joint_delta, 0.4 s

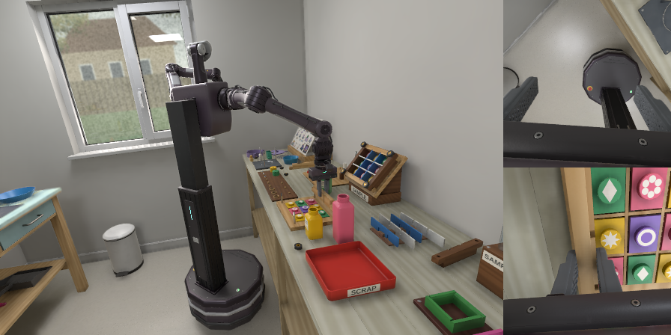R joints 88 127 -120 81 -59 6 0, 46 -680 84, 0 0 -100, -71 71 0, 19. L joints -27 138 40 110 -75 40 144, 443 255 406, 0 0 -100, 0 -100 0, 110. Torso joints 866. Base. Camera -939 -1085 552, 74 60 -30, 60 -79 -10

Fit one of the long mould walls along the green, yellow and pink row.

R511491475487516502500491 B500500500
